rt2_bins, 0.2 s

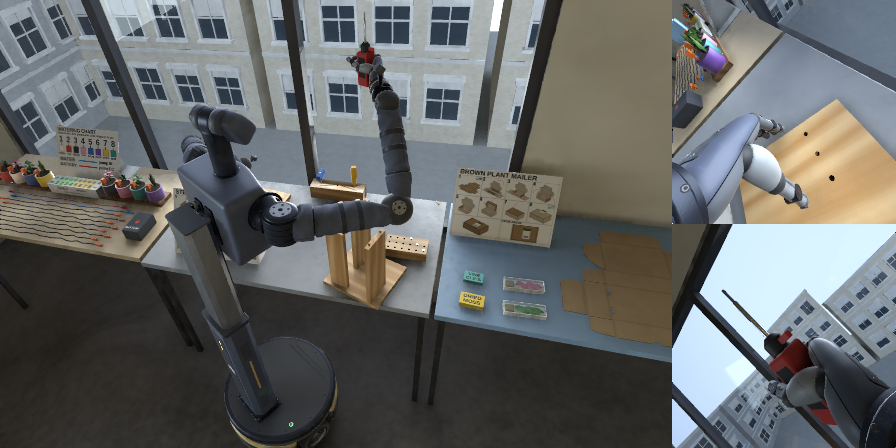R 547 -48 1657, -15 99 7, 95 13 28, 0, tips 24 33 125, 21 47 113, 6 33 95, -8 32 95, -26 44 104. L 373 619 847, 9 -20 -98, 40 -89 22, 96, tips 15 12 123, 20 -102 126, 4 -106 125, -13 -106 122, -28 -105 102. Base. Camera -407 -1061 2225, 46 58 -67, 73 -68 -8

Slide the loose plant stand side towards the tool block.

0 128 128 128 128 128 128 255 128 128 128 128 128 128 128 128 128 128 128 128 128 128 128 129 126 119 128 128 128 0 128 128 128 128 128 128 128 128 128 128 128 128 128 128 128 128 128 128
